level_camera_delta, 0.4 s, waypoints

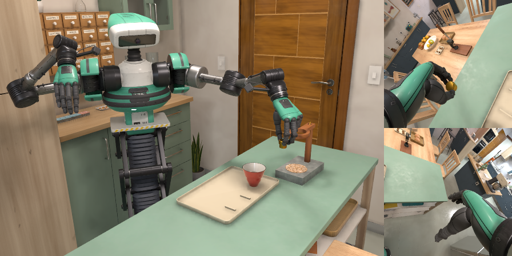R -403 281 1131, 0 100 0, 24 0 -97, 96, tips 15 -12 123, 21 106 124, 4 106 125, -13 107 122, -28 104 102. L 292 408 1080, 1 100 1, -33 0 94, 21, tips 15 -27 124, 24 -63 126, 6 -62 125, -10 -42 56, -22 -41 51. Base. Camera 674, -1 31 95, 100 3 0

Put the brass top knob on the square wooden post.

R503496504500500500500 L503499504500500500486t502481494i498511497m500510496r500499499l501501501 B464552500
